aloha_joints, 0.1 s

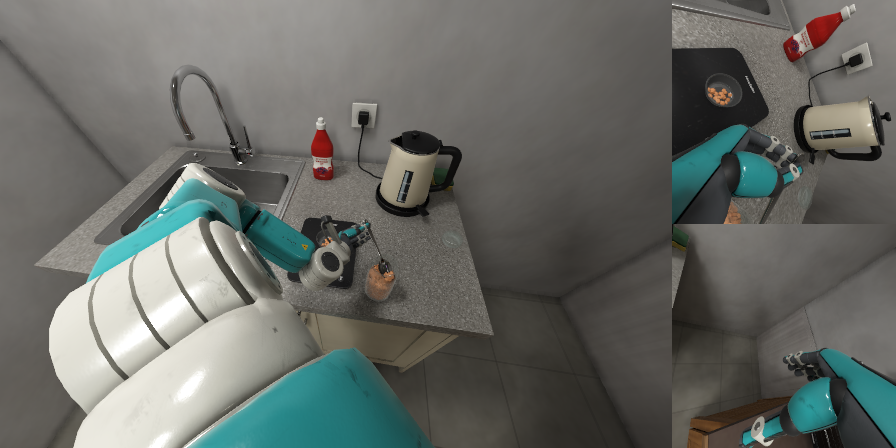R joints 93 57 -52 104 -108 103 -138, 358 -212 417, 0 0 -100, 100 -7 0, 63, tips 10 -8 81, 14 69 82, 3 70 83, -8 70 80, -19 69 68. L joints 11 72 -65 118 -37 -68 -108, 309 282 161, 99 -8 9, -12 -67 73, 0, tips 11 -26 82, 14 -35 83, 3 -33 83, -8 -30 80, -17 -30 72. Torso joints 564. Head 54 49. Camera 67 63 542, 38 52 -76, 80 -59 0
[0.200, 1.265, -1.134, 2.057, -0.639, -1.183, -1.892, 0.00, 0.011, -0.026, 0.082, 0.014, -0.035, 0.083, 0.003, -0.033, 0.083, -0.008, -0.030, 0.080, -0.017, -0.030, 0.072, 1.630, 1.001, -0.905, 1.818, -1.878, 1.793, -2.409, 1.00, 0.010, -0.008, 0.081, 0.014, 0.069, 0.082, 0.003, 0.070, 0.083, -0.008, 0.070, 0.080, -0.019, 0.069, 0.068, 0.564, 0.935, 0.862]

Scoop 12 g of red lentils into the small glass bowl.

[0.198, 1.316, -1.115, 2.040, -0.583, -1.059, -1.778, 0.00, 0.011, -0.038, 0.077, 0.013, -0.029, 0.080, 0.002, -0.029, 0.081, -0.008, -0.028, 0.079, -0.017, -0.030, 0.072, 1.630, 1.000, -0.905, 1.818, -1.878, 1.793, -2.409, 1.00, 0.010, -0.008, 0.081, 0.014, 0.069, 0.082, 0.003, 0.070, 0.083, -0.008, 0.070, 0.080, -0.019, 0.069, 0.068, 0.564, 0.933, 0.862]
